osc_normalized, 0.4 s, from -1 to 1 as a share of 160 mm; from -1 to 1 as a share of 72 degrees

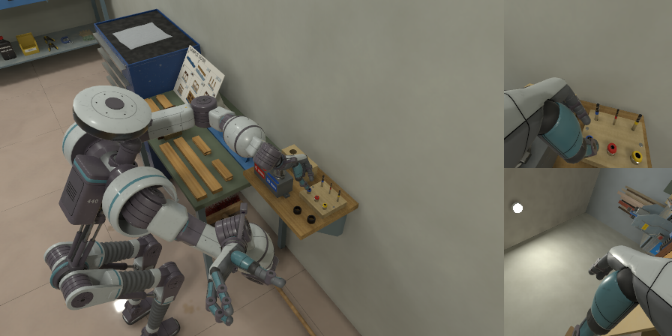R 109 -775 450, 2 -99 16, -97 2 23, 119, tips 21 -14 152, 30 130 154, 6 130 154. L 716 -378 87, 22 -49 -85, -90 -43 2, 17, tips 21 -32 153, 23 -83 155, 9 -55 93. Camera -142 -1095 1217, 45 57 -69, 78 -63 -1

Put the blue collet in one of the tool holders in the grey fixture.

[-0.001, 0.000, 0.000, 0.000, 0.000, 0.000, -1.00, 0.000, 0.000, 0.000, 0.000, 0.000, 0.000, 0.000, 0.000, 0.000, 0.007, -0.015, -0.028, 0.024, 0.007, 0.092, 0.72, 0.000, 0.000, 0.000, 0.000, 0.000, 0.000, 0.000, 0.000, 0.000]
